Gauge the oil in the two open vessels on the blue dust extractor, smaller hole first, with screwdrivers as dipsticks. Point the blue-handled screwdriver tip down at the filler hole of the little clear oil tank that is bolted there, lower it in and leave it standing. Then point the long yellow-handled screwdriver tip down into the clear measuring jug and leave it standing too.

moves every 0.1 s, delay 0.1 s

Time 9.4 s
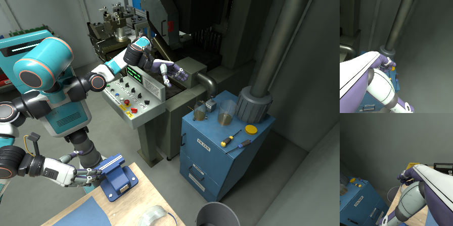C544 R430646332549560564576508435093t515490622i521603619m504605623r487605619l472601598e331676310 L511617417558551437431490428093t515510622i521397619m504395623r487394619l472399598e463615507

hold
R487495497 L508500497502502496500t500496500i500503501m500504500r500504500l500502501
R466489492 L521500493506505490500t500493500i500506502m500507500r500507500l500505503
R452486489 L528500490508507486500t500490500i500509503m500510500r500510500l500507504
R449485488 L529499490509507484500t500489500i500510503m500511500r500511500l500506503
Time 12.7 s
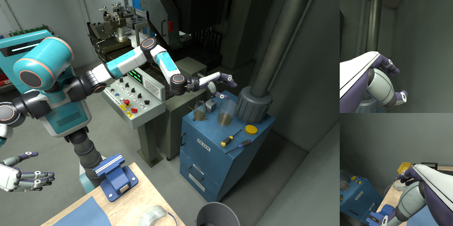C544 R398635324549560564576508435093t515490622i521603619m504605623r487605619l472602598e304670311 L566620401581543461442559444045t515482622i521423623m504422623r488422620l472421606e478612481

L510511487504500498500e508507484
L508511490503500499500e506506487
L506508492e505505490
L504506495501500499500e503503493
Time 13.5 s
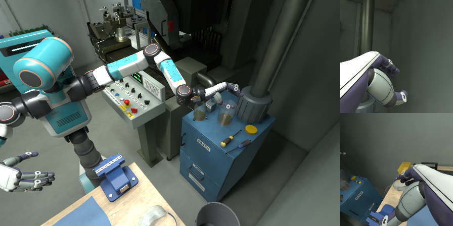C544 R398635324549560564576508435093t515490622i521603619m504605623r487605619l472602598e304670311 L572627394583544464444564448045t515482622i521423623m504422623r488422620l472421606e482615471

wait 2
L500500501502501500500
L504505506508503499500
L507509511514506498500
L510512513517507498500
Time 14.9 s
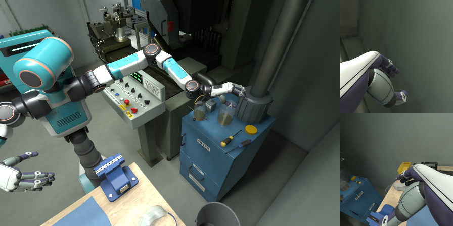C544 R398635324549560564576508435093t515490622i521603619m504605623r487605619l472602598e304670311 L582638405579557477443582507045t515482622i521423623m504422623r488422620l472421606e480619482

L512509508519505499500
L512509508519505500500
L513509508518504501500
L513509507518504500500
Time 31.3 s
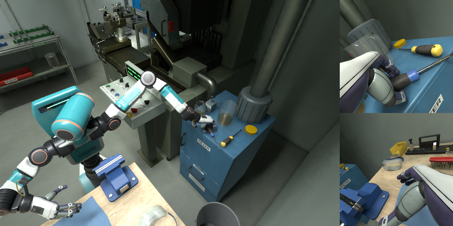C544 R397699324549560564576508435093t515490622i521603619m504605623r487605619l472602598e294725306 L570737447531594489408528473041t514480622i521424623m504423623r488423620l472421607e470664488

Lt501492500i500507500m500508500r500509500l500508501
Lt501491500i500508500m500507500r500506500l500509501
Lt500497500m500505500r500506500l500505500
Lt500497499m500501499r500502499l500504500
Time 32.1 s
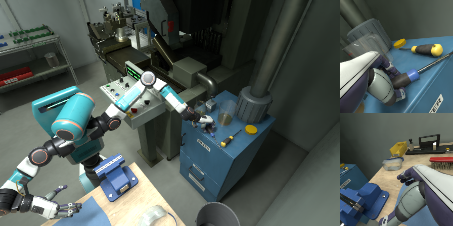C544 R398699324549560564576508435093t515490622i521603619m504605623r487605619l472602598e294725306 L570737448531594489408528473028t516474621i521432623m504430622r487432620l472433608e470664488

Lr501503499
hold
Lt500479493i500515497r501502500
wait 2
L500483500502500500500
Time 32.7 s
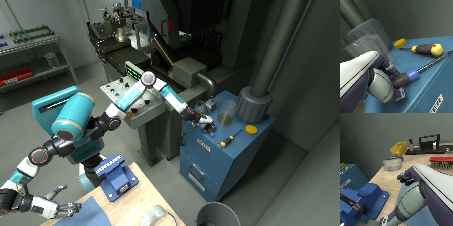C544 R398699324549560564576508435093t515490622i521603619m504605623r487605619l472602598e294725306 L570737448531594489408528473028t516474621i521432623m504431623r488431620l472434608e470664488

L501466501505501501500r500503499l500501500e491474485
L501451502510502501500e487464476
R499500500 L501446503514502501500e487470481
L501444505516503502500e489485495
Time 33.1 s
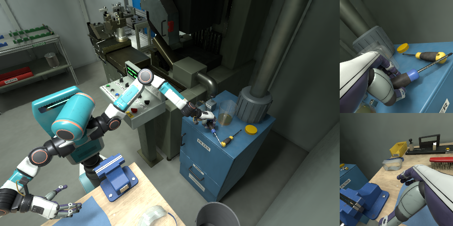C544 R398699324549560564575508435093t515490622i521603619m504605623r487605619l472602598e294725306 L570725448530595497407529477027t516474621i521432623m504431623r488432619l472434608e467655482

L500445509518503502500e491493502
L498447512519504502500e493496504
L496449513519504502500e494498504
L495453516519503502500e495499504
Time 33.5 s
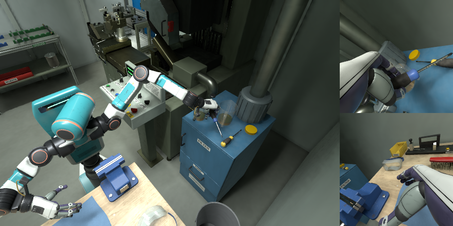C544 R398699324549560564576508435093t515490622i521603619m504605623r487605619l472602598e294725306 L570701453528594520406531489027t516474621i521432623m504431623r488432619l472434608e462650482

L495457518519503502500e497500504
L494461520519504502500e496499504
L492465521519504503500t499478493e495499505
L491469521520503502500e492496504
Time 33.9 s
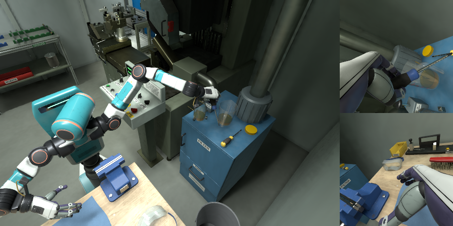C544 R398699324549560564576508435093t515490622i521603619m504605623r487605619l472602598e294725306 L568682461527585545404529503027t516474621i521432623m504431623r488432619l472434608e460650484

L491473521519503502500e492497505
L490478522519504502500e492500509
L489482522519504502500e492504513
L488486520519504502500e492505513
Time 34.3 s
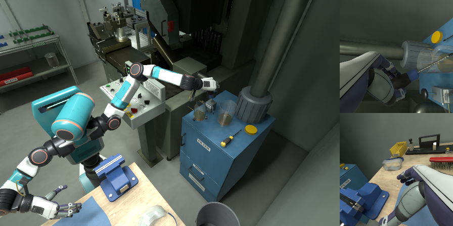C544 R398699324549560564576508435093t515490622i521603619m504605623r487605619l472602598e294725306 L564670471528570566404523516028t515474622i521432623m504431623r488432619l472434608e457649487

L488490517519504502500e490502511
L489495515519504502500e492505512
L489498512519503502500e493505512
L490504507519503502500e494504510
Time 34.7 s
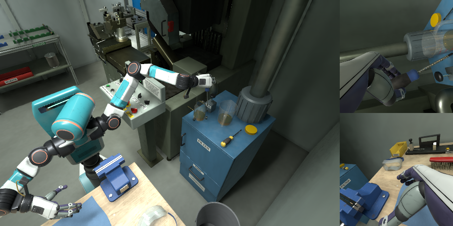C544 R397699324549560564576508435093t515490622i521603619m504605623r487605619l472602598e294725306 L559664480532546583405513529028t515474622i521432623m504431623r488432619l472434608e452652494

L490506503518504502500e496507510
L494504501511502501500e499508508
hold
hold
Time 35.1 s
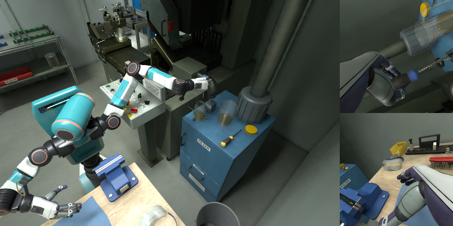C544 R397699324549560564576508435093t515490622i521603619m504605623r487605619l472602598e294725306 L556666482534529589406505535028t515474622i521432623m504431623r488432619l472434608e451654497

hold
L499500500
L499502500500500501500
L498514501502500502500
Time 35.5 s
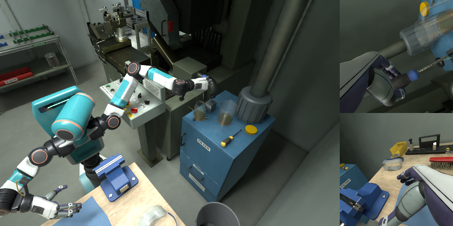C544 R398699324549560564576508435093t515490622i521603619m504605623r487605619l472602598e294725306 L556666482534529589406505534028t515474622i521432623m504431623r488432619l472434608e451654497

L498528502503500502500
L500539501503500502500
L501543499502500502500
L501544498
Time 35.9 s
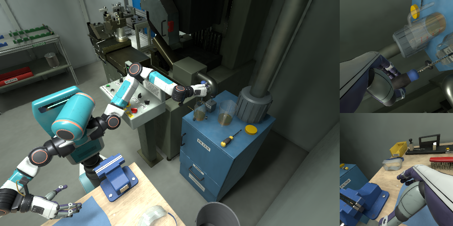C544 R398699324549560564576508435093t515490622i521603619m504605623r487605619l472602598e294725306 L555679482533526591406501534028t515474622i521432623m504431623r488432619l472434608e453656498

L501543499501500501500
L500537500
L500530500e508506498
L500522499
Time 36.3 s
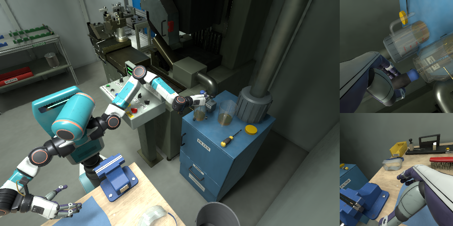C544 R398699324549560564576508435093t515490622i521603619m504605623r487605619l472602598e294725306 L556696482533526591406499534028t515474622i521432623m504431623r488432619l472434608e457662500

L500516500t499478492r500502500l501502500
L500509500
hold
L499499500
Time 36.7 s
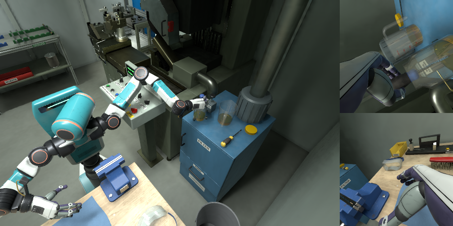C544 R398699324549560564576508435093t515490622i521603619m504605623r487605619l472602598e294725306 L556703482533526591406499534028t515474622i521432623m504431623r487431620l472434608e459664499

hold
Lt499483495i500510498m501504499l500499500
Lt500494499i500504500m500501500r500501500l500501500
Lt500501500i500499500m500499500r500499500l500499500
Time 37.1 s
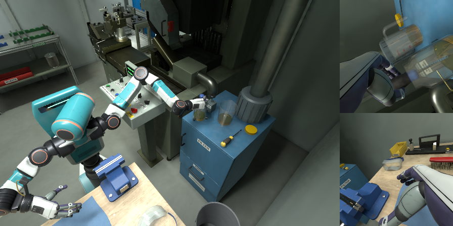C544 R398699324549560564576508435093t515490622i521603619m504605623r487605619l472602598e294725306 L556702482533526591406499534028t515475622i521432623m504431623r487431620l472433608e459664499

hold
Li500499500m500499500r500499500l501499500
Lt499500500m500499500r500498500l501498500
Lt499503500i500497500m500497500r500496500l501497500
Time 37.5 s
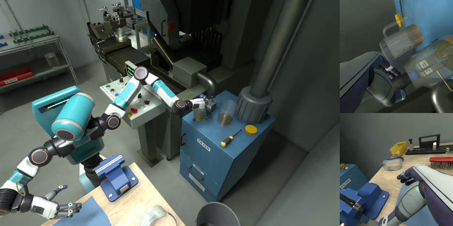C544 R398699324549560564576508435093t515490622i521603619m504605623r487605619l472602598e294725306 L556702482533526591406499534031t515477622i521430624m504430623r487430620l472433608e459664499

Lt499507500i500490499m500494500r500493500l501495500
Lt500508500m500493500r500492500l500491499
Lt500504500i500494499l500491499
Lr500498500l499492499
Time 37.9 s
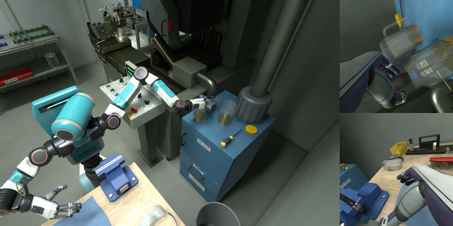C544 R398699324549560564576508435093t515490622i521603619m504605623r487605619l472602598e294725306 L556702482533526591406499534046t515483622i522421623m504423623r487422620l473424607e459664499

hold
L500497500t500501500m500499500r500499500l500497499
L501481499t500504500i499497500m500496500r500496500l500496499
L501464497501502501500
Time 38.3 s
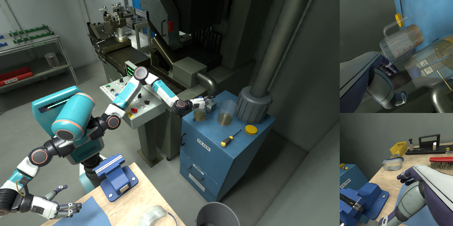C544 R398699324549560564576508435093t515490622i521603619m504605623r487605619l472602598e294725306 L556701482533526591406499534047t515483622i522421623m504421623r487421620l472419607e459663499

L502457494501507505500
L503459492500512509500
L504466491500515510500
L505472490500516510500
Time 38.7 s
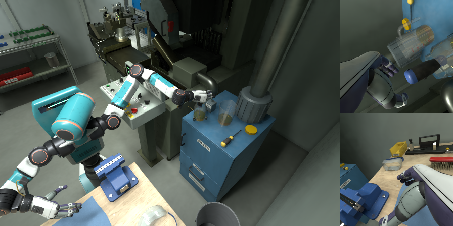C544 R398699324549560564576508435093t515490622i521603619m504605623r487605619l472602598e294725306 L557684478542528586412490546053t514487622i521418623m504418623r487418620l472416606e454658499

L506476488499516511500
L508478485499516511500
L509481483499516511500
L511484481499515512500
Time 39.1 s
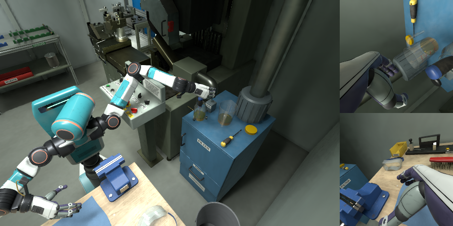C544 R397699324549560564576508435093t515490622i521603619m504605623r487605619l472602598e294725306 L561674472556537574428477565053t514487622i521418623m504418623r487418620l472416606e451656499

L514488477499515513500
L516492472498515513500t501498500i500503500m500502500r500501500l500502500
L520499465496513512500i500501500m500501500r500504500l500504501
L523506460495511511500t501493499i500504500m500502499
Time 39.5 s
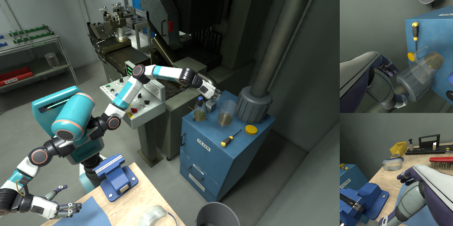C544 R397699324549560564575508435093t515490622i521603619m504605623r487605619l472602598e294725306 L569670458562553558452467581051t515486622i521420623m504419623r487419620l472418606e463657489

L524517459494507508500t500499500i500502500m500502500r500501500l500497499
L523525460492503504500i500501500m500501500r500501500l500499500e523503472
L521532464491499501500t500494499i500505500m500502500l500501500
L518537467491495498500t500501500i501501500m500501500l500498500
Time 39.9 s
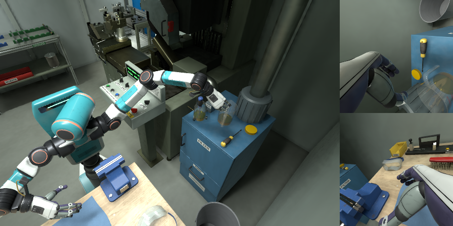C544 R398699324549560564575508435093t515490622i521603619m504605623r487605619l472602598e294725306 L578679442560563549460471587048t515484622i520422623m504420623r487421620l472417606e472658479

L516543471490492495500t499500500l500501500
L513548476489491494500t500493499i500504500m500504500l500501500
L510551481489490492500t500500501i500499500m500501500
L507552485489489491500t500501500l500502501
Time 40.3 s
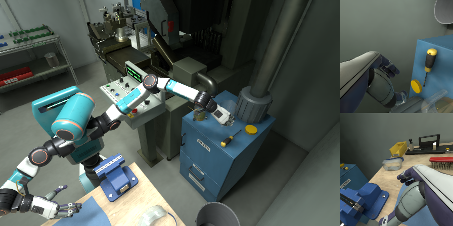C544 R398699324549560564575508435093t515490622i521603619m504605623r487605619l472602598e294725306 L584698430558566547448486584040t515479621i521425623m504423623r487421620l472419606e477661473

L504551489490490491500l501503501
L501546493491492492500l501502500
L500528497495496495500l500499500e505508499
L499510499498499498500l500498500
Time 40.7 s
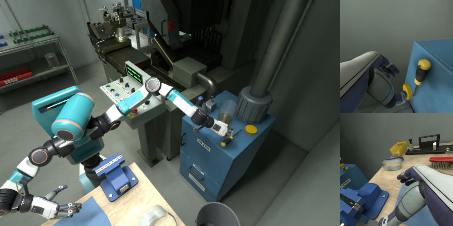C544 R398699324549560564575508435093t515490622i521603619m504605623r487605619l472602598e294725306 L586719425560566546436504577045t515482622i521423623m504423623r487421620l473422607e480664471

hold
hold
hold
hold
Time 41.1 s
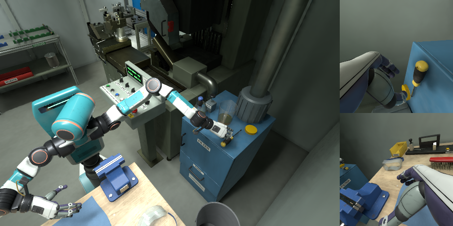C544 R398699324549560564576508435093t515490622i521603619m504605623r487605619l472602598e294725306 L586720425560565546436505577045t515483622i521423623m504423623r487421620l473420607e480665470

L512513499
L524528499
L521536500
L509533500
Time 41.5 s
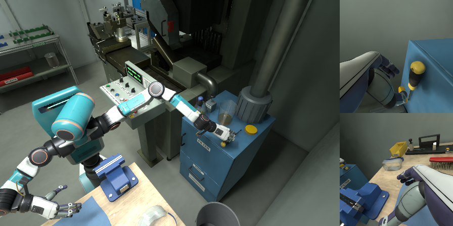C544 R398699324549560564575508435093t515490622i521603619m504605623r487605619l472602598e294725306 L592728425560566546436505577045t515483622i521423623m504422623r487421620l473420607e484669467

L502525500
L501519500
L500510500
hold
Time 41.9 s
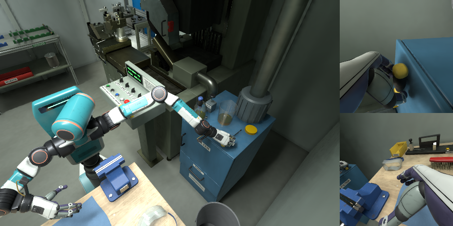C544 R398699324549560564575508435093t515490622i521603619m504605623r487605619l472602598e294725306 L594738425560565546436505577045t515483622i521423623m504422623r487421620l473420607e488675465

hold
Lt500499500i500502500m500501500r500502499l500502500
Lt500495500i500505500m500505500r500506499l500505501
Lt500492500i500509500m500508500r500509500l500508501
Lt500489500i500510500m500511500r500511500l500510501
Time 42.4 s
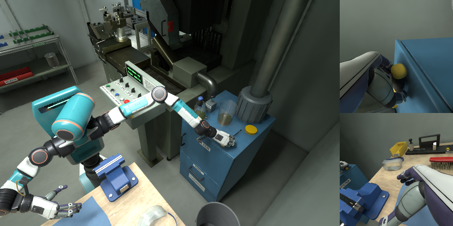C544 R398699324549560564576508435093t515490622i521603619m504605623r487605619l472602598e294725306 L594738425560565546436505577040t515480622i521426623m504425623r487425619l473423607e488676465

Lt500498500i500501500m500501500r500505500l500505500
Lt501492498i500503499m500501499r500504500l500504500
Lt502486496i499507499m500501499l500502500
Lt502482494i499510498m500504498
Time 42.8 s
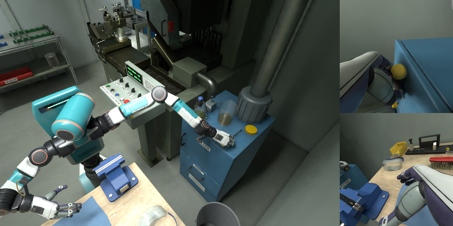C544 R398699324549560564576508435093t515490622i521603619m504605623r487605619l472602598e294725306 L594738425560565546436505577029t515474621i521430623m504430622r487433619l473431608e488676465

Lt501491498i500507499m500502500
Lt500490497i500510498m500505499r500502500l500502500
hold
Lr500502500l500502500
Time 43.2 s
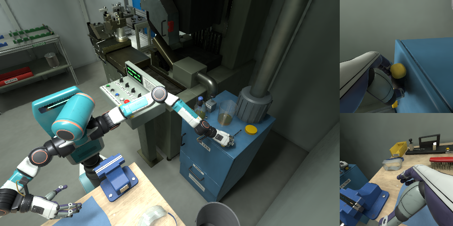C544 R398699324549560564576508435093t515490622i521603619m504605623r487605619l472602598e294725306 L594738425560565546436505577026t515472621i521431623m504431622r487435619l473433608e488676465

hold
hold
L500483500499500500500
L500465500497500501500
L498451501493500502500t501488497
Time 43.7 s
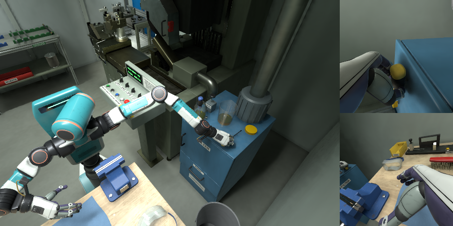C544 R398699324549560564576508435093t515490622i521603619m504605623r487605619l472602598e294725306 L594736425560566545436506577026t515473621i521431623m504431622r487436619l473434608e487675465

L498446504489499503500t501487497
L498443506487499504500t502485496i499510499m501505499
L498442507486498504500t502483495i499511498
L498443508485496505500
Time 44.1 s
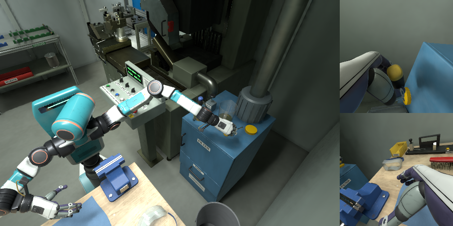C544 R398699324549560564576508435093t515490622i521603619m504605623r487605619l472602598e294725306 L593714426557574536435514575026t515473621i521431623m504431623r487436619l473434608e482667469

L499445509485494506500t501481494i500513497m500507498r500502500l500502500
L500450509485492505500
L501455509485489505500
L502461510485488504500
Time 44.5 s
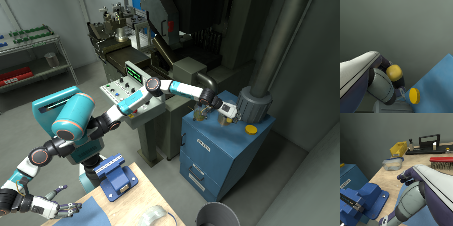C544 R398699324549560564576508435093t515490622i521603619m504605623r487605619l472602598e294725306 L592691429548585522428525564025t515472621i521432623m504432623r487437619l472436608e481665472

L503467510486487503500
L504472512487486503500
L504475512488486503500
L504478512488485502500
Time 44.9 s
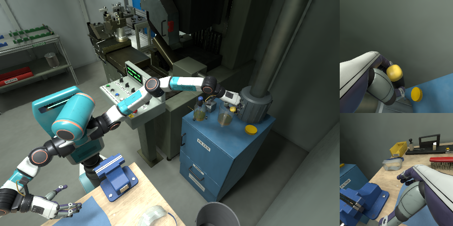C544 R398699324549560564575508435093t515490622i521603619m504605623r487605619l472602598e294725306 L594675433538592510414532540025t515472622i522432623m504432623r487438619l472436608e481662464

L504481512488485501500
L503483513488485500500
L503485514488485500500
L503487516489484500500
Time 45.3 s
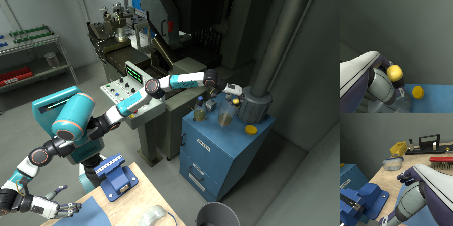C544 R398699324549560564575508435093t515490622i521603619m504605623r487605619l472602598e294725306 L595668438535593502408535517025t515473622i522432623m504432623r487438619l472436608e481660460

L503488516489484500500
L502490516489485500500
L501491517488485499500
L500492518489484499500
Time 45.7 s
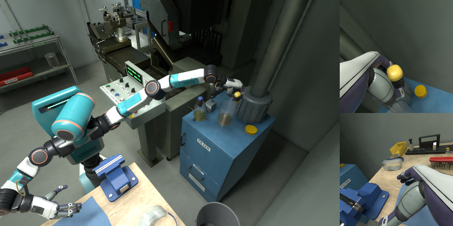C544 R398699324549560564575508435093t515490622i521603619m504605623r487605619l472602598e294725306 L596663445536593492407534485025t515473622i522432623m504432623r487438619l472436608e482660456

L499492519489484499500
L499493518489484498500
L499495519489484498500
L498496520489485498500e495494505
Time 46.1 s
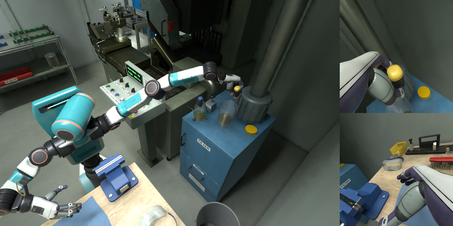C544 R398699324549560564576508435093t515490622i521603619m504605623r487605619l472602598e294725306 L596660452540591486414532461025t515473622i522432623m504432623r487438619l472436608e481659457

L497497521489485498500
L495497521489484498500
L494499521489484498500
L494500520489485497500
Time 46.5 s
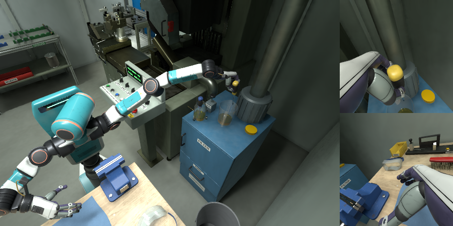C544 R398699324549560564576508435093t515490622i521603619m504605623r487605619l472602598e294725306 L595659462547586480429524434025t515472622i522432623m504432623r487438619l472436608e478656461

L493501521488485497500
L492502521488485497500
L492502519490486497500
L495501512494491498500
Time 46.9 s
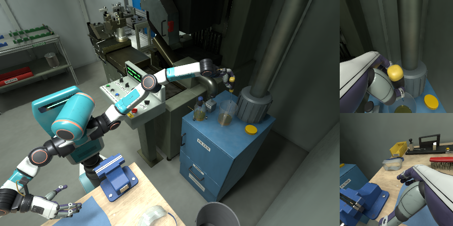C544 R398699324549560564576508435093t515490622i521603619m504605623r487605619l472602598e294725306 L593659470556580477447514416025t515472622i522432623m504432623r487438619l472436608e475654467

Lt503481494m501508497
hold
L499499500500500501500
hold
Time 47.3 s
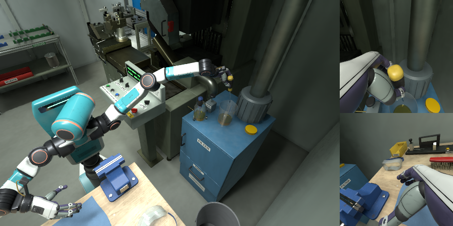C544 R398699324549560564576508435093t515490622i521603619m504605623r487605619l472602598e294725306 L592660472558578478451511413025t515473622i522432623m504432622r487438619l472436608e474654468

hold
L501516499499500502500
L502533499499500505500
L504543501499500505500
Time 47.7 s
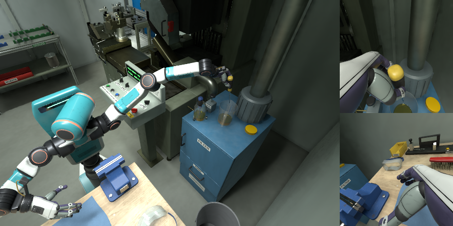C544 R397699324549560564576508435093t515490622i521603619m504605623r487605619l472602598e294725306 L592662472557579477451510413025t516473622i522432623m504432622r487438619l472436608e475655468

L504545501499500504500
L502546501499500503500e500508511
L502546501499500502500e500507509
L502541500
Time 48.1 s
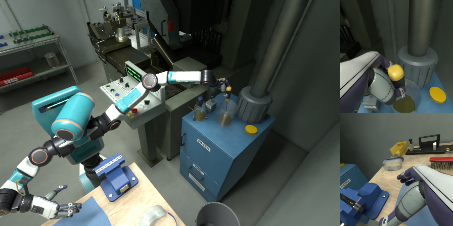C544 R398699324549560564576508435093t515490622i521603619m504605623r487605619l472602598e294725306 L594682472551582476451506413025t516473622i522432623m504432622r487438619l472436608e476659473

L501534501500500501500
L500525501
L500517500
L500509500
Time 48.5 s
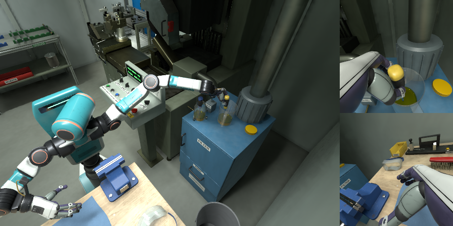C544 R398699324549560564576508435093t515490622i521603619m504605623r487605619l472602598e294725306 L594698472550583476451504413025t516473622i522432623m504432622r487438619l472436608e476662476

hold
hold
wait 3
L499498501
hold
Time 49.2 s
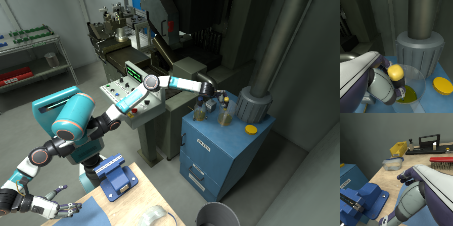C544 R398699324549560564576508435093t515490622i521603619m504605623r487605619l472602598e294725306 L595700472550583476451504413025t516473622i522432623m504432622r487438619l472436608e476663476

L499499500
hold
hold
Lt500486496i499509499m500505499
Lt500495499i500503500m500502500
